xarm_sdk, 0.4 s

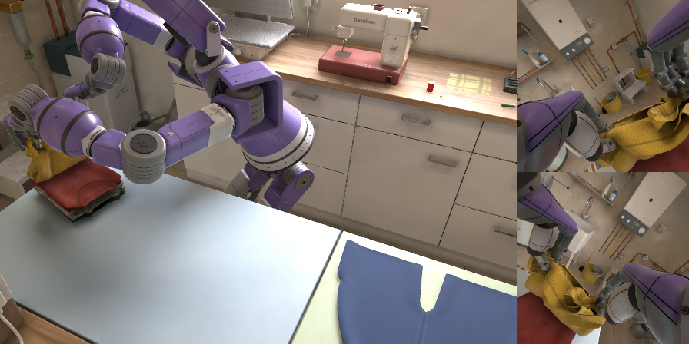R 466 -72 211, 11 -12 -99, 58 -79 17, 0, tips 17 46 122, 21 58 126, 4 53 124, -13 49 121. L 599 -27 198, 3 -17 -98, -44 88 -17, 4, tips 19 -30 124, 21 -51 126, 4 -46 125, -13 -47 122. Base. Camera 479 1115 850, -34 -71 -61, -90 44 0
right.set_servo_cartesian([466.1, -71.6, 211.1, 170.4, -1.1, 36.4])
right.set_gripper_position(0)
right.move_thumb(17.1, 45.5, 122.0)
right.move_index(21.0, 58.0, 126.3)
right.move_middle(3.7, 53.1, 124.4)
right.move_ring(-12.7, 48.7, 121.4)
left.set_servo_cartesian([599.2, -27.2, 197.6, -170.3, -2.9, -154.2])
left.set_gripper_position(34)
left.move_thumb(19.4, -29.7, 124.1)
left.move_index(21.3, -51.2, 125.9)
left.move_middle(3.9, -45.9, 125.1)
left.move_ring(-12.7, -46.6, 122.0)
base.move(0.0, 0.0, 0.0)

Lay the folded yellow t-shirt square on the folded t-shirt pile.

right.set_servo_cartesian([455.9, -51.1, 194.7, 168.9, -0.9, 36.5])
right.move_thumb(20.3, 74.6, 105.0)
right.move_index(19.9, 33.4, 114.8)
right.move_middle(4.6, 43.9, 120.0)
right.move_ring(-12.7, 48.6, 121.4)
left.set_servo_cartesian([590.3, -8.8, 183.7, -168.2, -3.3, -154.3])
left.set_gripper_position(1)
left.move_thumb(19.2, -66.8, 107.0)
left.move_index(18.0, -24.9, 113.1)
left.move_middle(5.0, -36.7, 119.1)
base.move(-0.1, 0.1, 0.0)
